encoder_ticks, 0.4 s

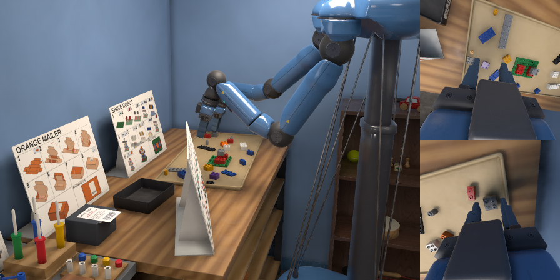R joints 37 42 48 7 -78 -31, 601 -579 59, 24 -3 -97, -12 -99 0, 43. L joints -18 24 107 0 -114 18, 563 58 207, 27 -9 -96, -1 -100 9, 44. Torso joints 715. Base. Camera 251 1839 706, 15 -95 -28, -99 -16 0
2474,2526,2592,2132,1164,1690,43,1843,2316,3268,2049,750,2255,44,715,0,0,2048

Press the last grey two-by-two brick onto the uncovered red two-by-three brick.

2477,2531,2526,2138,1223,1661,43,1843,2316,3268,2049,750,2255,44,715,0,0,2048
